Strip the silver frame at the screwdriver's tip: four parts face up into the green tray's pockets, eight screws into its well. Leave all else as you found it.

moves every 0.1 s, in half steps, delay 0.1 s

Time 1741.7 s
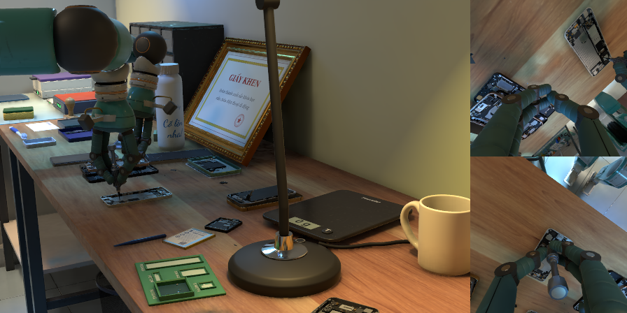C514 R441584546500600500412500547004t500490645i512509646m488513645e448515473 L442583586480595477467471410000t500506645i512496646m488497646e382523619

Rt500520490i500490496m500478490
R500504500t500520489m500478489
hold
hold
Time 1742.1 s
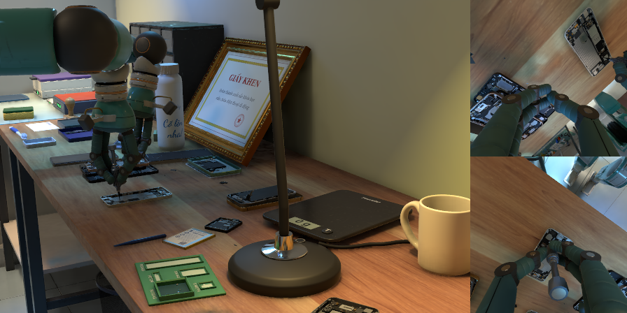C514 R441584546500600500412500547003t500491645i512509646m488513645e448515473 L442583586480595477467471410000t500506645i512496646m488497646e382523619

hold
hold
hold
hold
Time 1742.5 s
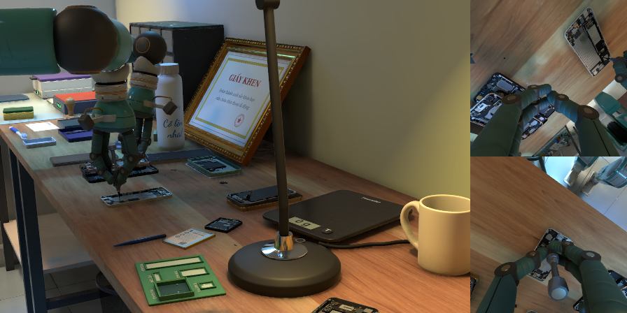C514 R441584546500600500412500547003t500491645i512509646m488513645e448515473 L442583586480595477467471410000t500506645i512496646m488497646e382523619

hold
hold
hold
hold
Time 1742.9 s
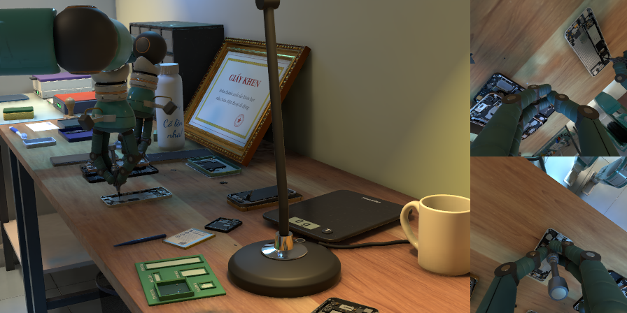C514 R441584546500600500412500547003t500491645i512509646m488513645e448515473 L442583586480595477467471410000t500506645i512496646m488497646e382523619

R500502498
R500498498
hold
Rt500518491i500492497m500480491
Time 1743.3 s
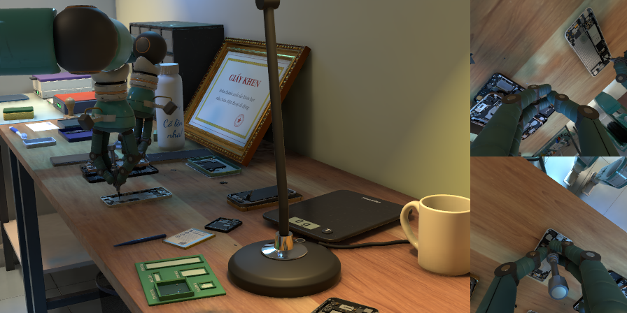C514 R441584546500600500412500547003t500491645i512509646m488513645e448515473 L442583586480595477467471410000t500506645i512496646m488497646e382523619

R500502498t500514494i500495498m500483493
hold
R500504500t500514493
R500506500
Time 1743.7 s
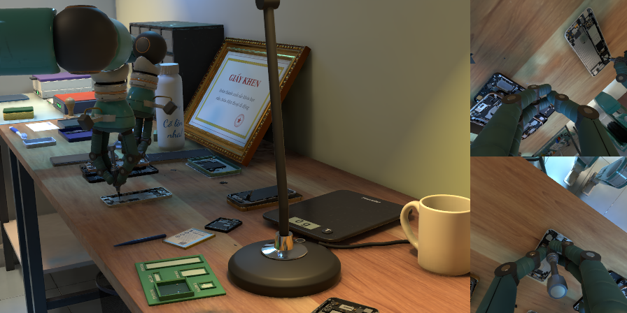C514 R441584546500600500412500547004t500490645i512509646m488513645e448515472 L442583586480595477467471410000t500506645i512496646m488497646e382523619

Rt500516492i500494497m500482492
Rt500518491i500492497m500480491
Rt500520490i500490496m500479490
Rt500521489m500478490
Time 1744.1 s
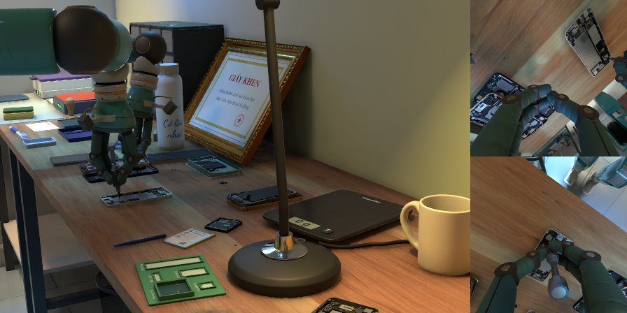C514 R441584546500600500412500547003t500491645i512509646m488513645e448515472 L442583586480595477467471410000t500506645i512496646m488497646e382523619

hold
hold
hold
hold
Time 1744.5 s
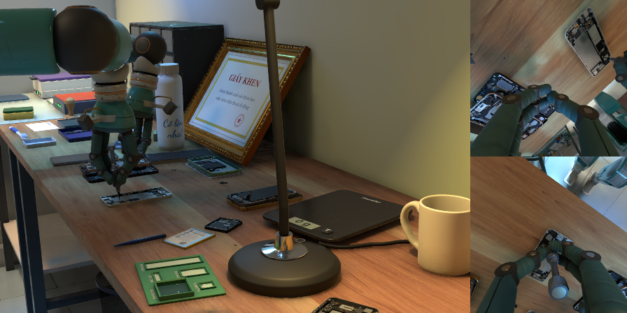C514 R441584546500600500412500547003t500491645i512509646m488513645e448515472 L442583586480595477467471410000t500506645i512496646m488497646e382523619

hold
hold
hold
hold
hold
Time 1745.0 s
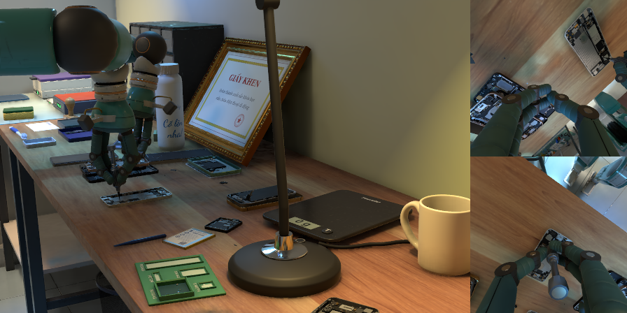C514 R441584546500600500412500547003t500491645i512509646m488513645e448515472 L442583586480595477467471410000t500506645i512496646m488497646e382523619

hold
R502502500
R502498500
hold
Rt500518491i500492497m500479491
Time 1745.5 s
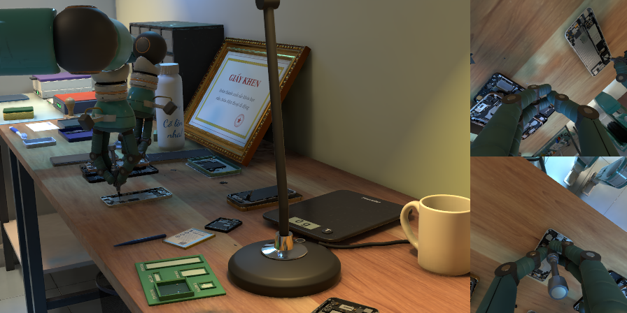C514 R441584546500600500412500547003t500491645i512509646m488513645e448515472 L442583586480595477467471410000t500506645i512496646m488497646e382523619

R500500500t500514493i500495498m500482492
R500502500
R500504500
hold
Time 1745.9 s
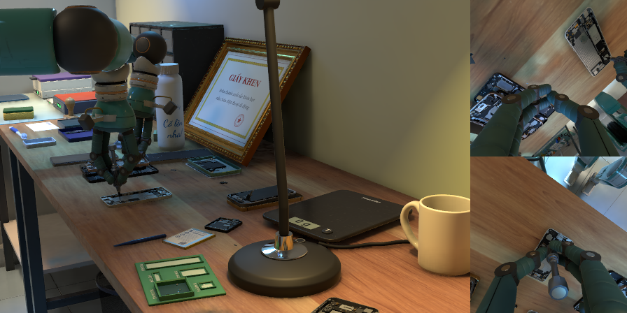C514 R441584546500600500412500547004t500490645i512509646m488513646e448515472 L442583586480595477467471410000t500506645i512496646m488497646e382523619

R500504500t500516492i500493497m500481491
Rt500519490i500491496m500479490
Rt500521489i500489495m500478489
hold
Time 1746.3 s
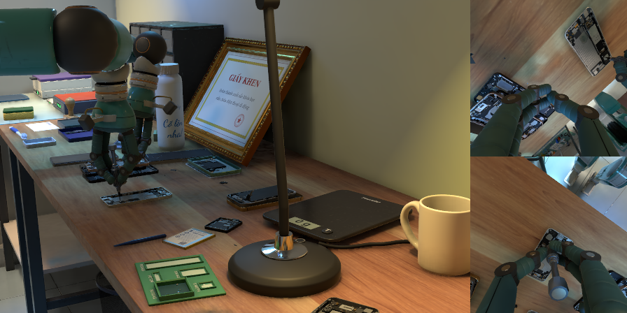C514 R441584546500600500412500547003t500491645i512509646m488513645e448515472 L442583586480595477467471410000t500506645i512496646m488497646e382523619

Ri500490496
hold
hold
hold
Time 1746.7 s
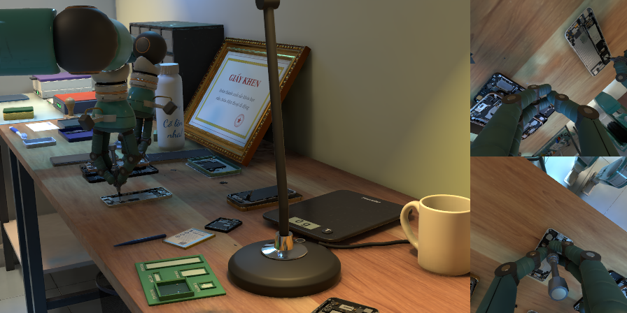C514 R441584546500600500412500547003t500491645i512509646m488513645e448515472 L442583586480595477467471410000t500506645i512496646m488497646e382523619

hold
hold
hold
hold
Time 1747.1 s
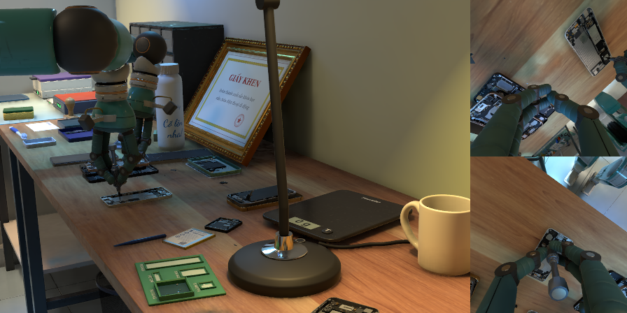C514 R441584546500600500412500547003t500491645i512509646m488513645e448515472 L442583586480595477467471410000t500506645i512496646m488497646e382523619

hold
hold
R500504500498470500500e500494502
R502504500498438500500
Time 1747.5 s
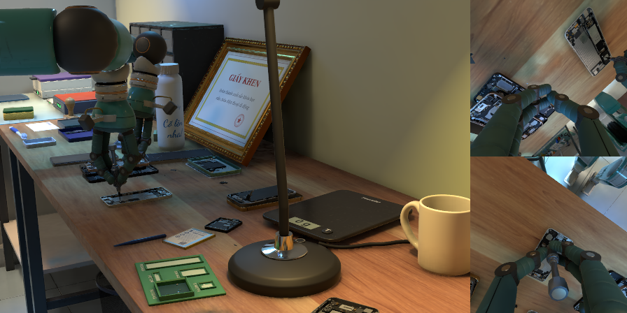C514 R441584546500600500411500545003t500491645i512509646m488513645e448515472 L442583586480595477467471410000t500506645i512496646m488497646e382523619

R502504502498416500500
R502504502500404502500
R502504502500396502500e500498502
R502504502500394500500
